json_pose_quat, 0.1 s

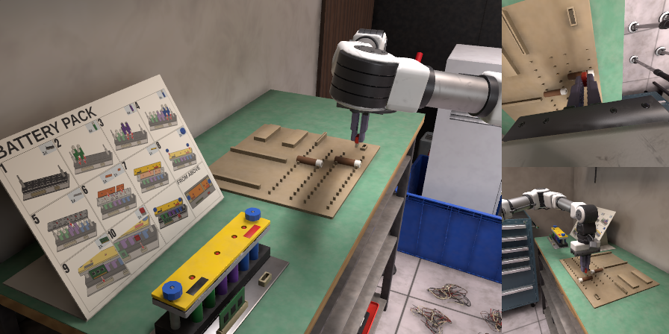R 604 -193 85, 2 -1 -100, -100 7 -2, 8. Base. Camera 446 924 557, 33 -83 -45, -93 -37 0
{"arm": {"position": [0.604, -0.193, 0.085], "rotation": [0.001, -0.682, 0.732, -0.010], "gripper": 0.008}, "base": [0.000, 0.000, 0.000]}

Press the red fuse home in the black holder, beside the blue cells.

{"arm": {"position": [0.602, -0.118, 0.084], "rotation": [0.001, -0.679, 0.734, -0.004], "gripper": 0.000}}
